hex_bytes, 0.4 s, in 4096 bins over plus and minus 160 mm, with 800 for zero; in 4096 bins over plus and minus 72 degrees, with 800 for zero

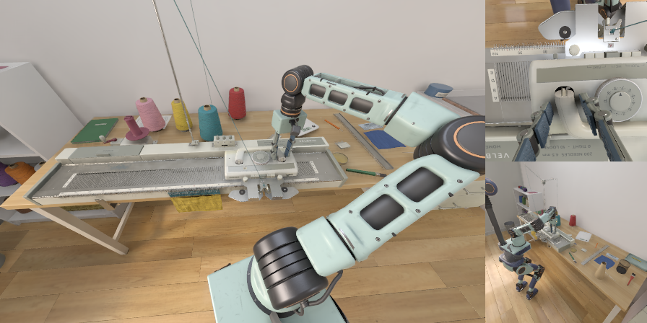R 156 450 479, 1 100 0, -96 1 -29, 48. Base. Camera 525, 0 72 69, 100 0 0

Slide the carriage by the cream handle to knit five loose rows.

80580565E8008008005BD800800800
